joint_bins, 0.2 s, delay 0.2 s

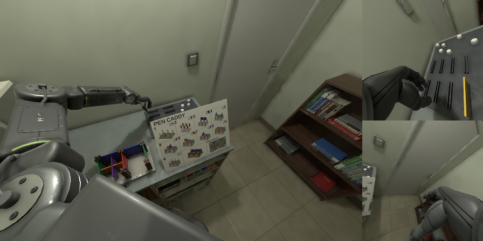R joints -22 134 45 93 111 -69 35, 526 -265 567, 0 0 -100, 100 0 0, 81, tips 13 -10 103, 18 89 104, 3 90 105, -11 90 102, -24 88 86. L joints 91 67 -122 79 81 -23 25, 571 455 140, 2 -3 -100, -100 -3 -2, 19, tips 13 -23 104, 20 -55 105, 5 -55 105, -9 -34 55, -18 -33 50. Torso joints 931. Base. Head 23 49. Camera 126 31 679, 61 26 -75, 39 -92 0

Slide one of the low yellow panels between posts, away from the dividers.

128 128 128 128 128 128 128 255 128 128 128 128 128 128 128 128 128 128 128 128 128 128 128 118 122 138 140 94 98 187 60 128 128 128 128 128 128 128 128 128 128 128 128 128 128 128 128 128 128 128 128 128
